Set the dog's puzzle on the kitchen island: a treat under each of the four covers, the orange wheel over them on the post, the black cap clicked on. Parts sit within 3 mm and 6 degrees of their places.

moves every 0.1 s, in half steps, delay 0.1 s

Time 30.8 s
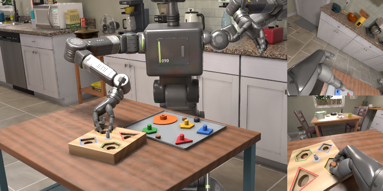C517 R452636600514578439404497473010t516528625i515562626m506543571r490541563l479539557e415570681 L599562627458553426410464525096t515512623i521394624m504394625r487393622l472396602e659536713

Rt500499500i500504500m500500501r500500501l500500501
Rt500503500i500501500m500500502r500500502
R501490502t500498500i500505500m500500502l500500502
R505478502t499497500m500500502
R521468513500498500500r500499501
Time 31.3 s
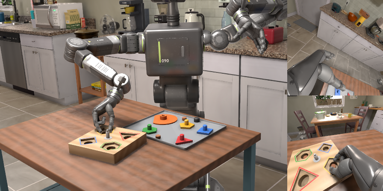C517 R452635600514578439404497473013t516527625i515567626m506543573r490541565l478539559e415569681 L599562627458553426410464525096t515512623i521394624m504394625r487393622l472396602e659536713

R543466527501496502500
R567474542501488502500
R587484551503476503500e512484488
R595494556503468503500e517486484
R597498560503464503500
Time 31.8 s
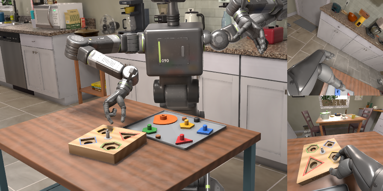C517 R466630608519579442407496463017t515524625i515569626m506544574r490540566l478539559e416566680 L599562627458553426410464525096t515512623i521394624m504394625r487393622l472396602e659536713

R597500560505464502500
R599500559505464502500
R599500559506464504500
R599502559504464505500
R599500559503464503500e545494464
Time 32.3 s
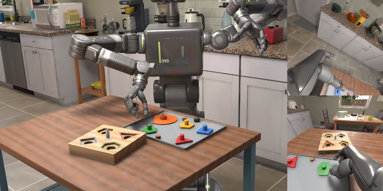C517 R490630622533582452422495438017t515524625i515569626m506544574r490540566l478539559e422565675 L599562627458553426410464525096t515512623i521394624m504394625r487393622l472396602e659536713

R599502559505464502500e553494463
R596500558505464502500e556494464
R596502558506464504500
R590504554503468503500
R580506547503478501500
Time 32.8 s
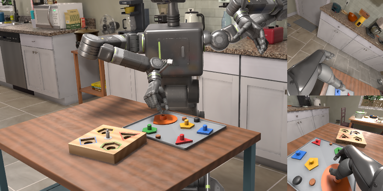C517 R514631637542584467444496417017t515524625i515569626m506544574r490540566l478539559e435564666 L599562627458553426410464525096t515512623i521394624m504394625r487393622l472396602e659537712

R560512537502488499500
R540514526502494499500
R519512513
hold
hold
